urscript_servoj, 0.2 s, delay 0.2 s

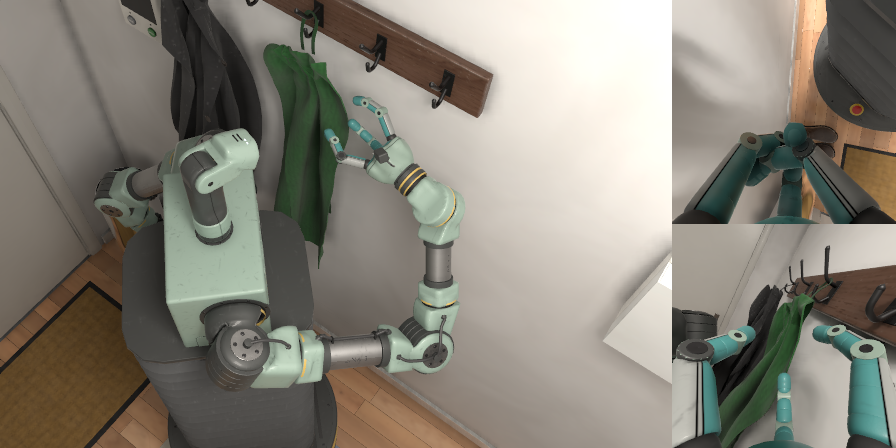R joints 69 0 -40 105 -71 62 -138, 302 178 1477, -58 80 15, 81 58 3, 74, tips 0 -45 146, 39 22 147, -39 23 146. L joints -54 17 -8 91 -48 -14 146, 27 303 657, 49 4 -87, -21 -96 -17, 33, tips 0 -33 98, -17 5 124, 15 18 106. Torso joints 511. Camera 138 -651 2516, 9 50 -86, 99 -15 2
servoj([1.2116, 0.0060, -0.6917, 1.8297, -1.2422, 1.0879, -2.4091]) # right
rq_move(122) # right
set_thumb([0.000, -0.045, 0.146]) # right
set_index([0.039, 0.022, 0.147]) # right
set_middle([-0.039, 0.023, 0.146]) # right
servoj([-0.9466, 0.2885, -0.1474, 1.5874, -0.8435, -0.2465, 2.5559]) # left
rq_move(195) # left
set_thumb([0.000, -0.033, 0.098]) # left
set_index([-0.017, 0.005, 0.124]) # left
set_middle([0.015, 0.018, 0.106]) # left
set_torso([0.511])

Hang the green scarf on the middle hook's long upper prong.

servoj([1.1685, 0.0877, -0.6520, 1.9046, -1.2098, 1.1248, -2.4120]) # right
rq_move(121) # right
set_middle([-0.040, 0.023, 0.147]) # right
servoj([-0.9453, 0.2909, -0.1478, 1.5853, -0.8417, -0.2449, 2.5566]) # left
rq_move(221) # left
set_thumb([0.000, -0.008, 0.130]) # left
set_index([0.000, 0.000, 0.031]) # left
set_middle([0.003, 0.003, 0.025]) # left
